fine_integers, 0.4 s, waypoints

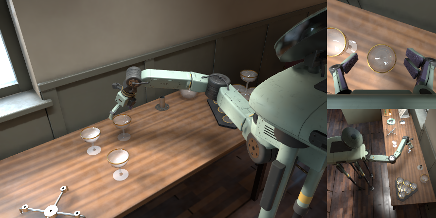R 891 211 153, 42 14 -89, 31 -95 0, 114. Base. Camera -139 703 900, 68 -50 -55, -60 -80 -1
89102,21097,15343,-29530,-4712,-6957,11377,0,0,0

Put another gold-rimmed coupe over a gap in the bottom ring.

88799,20881,10852,-29537,-4705,-6944,11377,-9,-21,-2
